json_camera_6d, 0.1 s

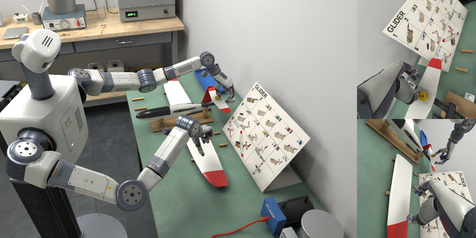R 109 119 1272, 34 79 51, 24 -59 77, 64, tips 15 7 125, 23 86 125, 6 86 125, -10 40 66, -21 39 60. L 234 -110 1537, 1 78 62, -93 -22 30, 35, tips 5 -22 123, 24 -72 126, 6 -72 125, -10 -40 66, -21 -39 59. Base. Camera 1000, -1 -78 -62
{"right": {"position": [0.109, 0.119, 1.272], "rotation": [-0.911, 0.137, 0.390, 0.240, -0.593, 0.769], "gripper": 0.064, "thumb": [0.015, 0.007, 0.125], "index": [0.023, 0.086, 0.125], "middle": [0.006, 0.086, 0.125], "ring": [-0.010, 0.040, 0.066], "little": [-0.021, 0.039, 0.060]}, "left": {"position": [0.234, -0.110, 1.537], "rotation": [-0.370, 0.582, -0.724, -0.929, -0.221, 0.297], "gripper": 0.035, "thumb": [0.005, -0.022, 0.123], "index": [0.024, -0.072, 0.126], "middle": [0.006, -0.072, 0.125], "ring": [-0.010, -0.040, 0.066], "little": [-0.021, -0.039, 0.059]}, "base": [0.000, 0.000, 0.000]}

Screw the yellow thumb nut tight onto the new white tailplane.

{"right": {"position": [0.109, 0.120, 1.270], "rotation": [-0.910, 0.136, 0.391, 0.240, -0.595, 0.767], "gripper": 0.064, "thumb": [0.015, 0.007, 0.125], "index": [0.023, 0.086, 0.125], "middle": [0.006, 0.086, 0.125], "ring": [-0.010, 0.040, 0.066], "little": [-0.021, 0.039, 0.059]}, "left": {"position": [0.227, -0.104, 1.529], "rotation": [-0.366, 0.578, -0.730, -0.931, -0.218, 0.294], "gripper": 0.030, "thumb": [0.024, -0.026, 0.124], "index": [0.024, -0.072, 0.126], "middle": [0.006, -0.073, 0.125], "ring": [-0.010, -0.040, 0.066], "little": [-0.021, -0.039, 0.060]}, "base": [0.000, 0.000, -0.001]}
